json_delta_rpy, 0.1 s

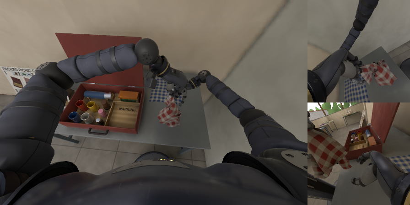R 449 -152 191, -70 36 -62, 46 89 -1, 57, tips 15 11 125, 23 83 126, 7 83 125, -10 40 66, -22 39 59. L 381 -113 357, -1 -7 -100, 12 99 -7, 0, tips 14 -37 124, 24 -48 125, 6 -49 125, -10 -43 56, -22 -42 51. Base. Head -3 58. Camera 119 -4 727, 53 -3 -85, -5 -100 0

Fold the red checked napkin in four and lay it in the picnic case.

{"right": {"position": {"x": -8.3, "y": 7.8, "z": -2.4}, "rotation": {"roll": 0.2, "pitch": 0.0, "yaw": 0.1}}}
